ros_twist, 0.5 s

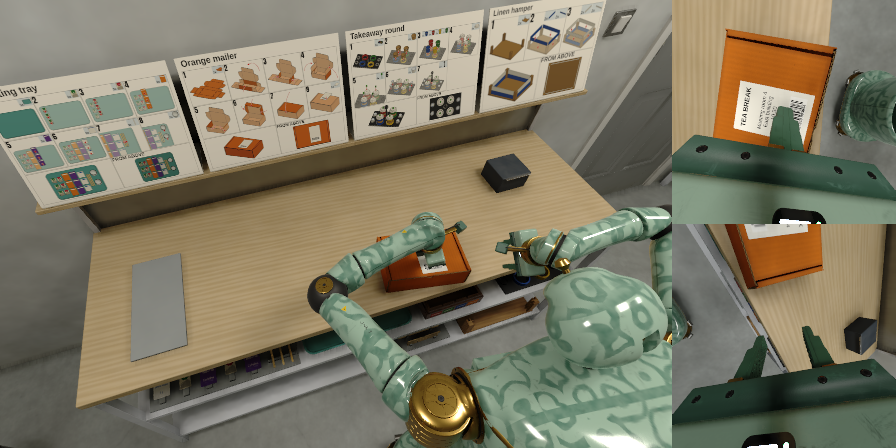R 463 -112 168, 50 -1 -86, 86 -2 50, 50. L 531 54 101, 18 -34 -92, -98 4 -20, 0. Base. Camera 11 435 1007, 60 -10 -79, -18 -98 -1

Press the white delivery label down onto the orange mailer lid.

right_twist: {linear: {x: 0.000, y: 0.000, z: 0.000}, angular: {x: 0.00, y: 0.00, z: 0.00}}
right_gripper: {position: 0.050}
left_twist: {linear: {x: -0.002, y: 0.000, z: -0.027}, angular: {x: 0.00, y: 0.00, z: 0.00}}
left_gripper: {position: 0.000}
cmd_vel: {linear: {x: 0.000, y: 0.000}, angular: {z: 0.000}}
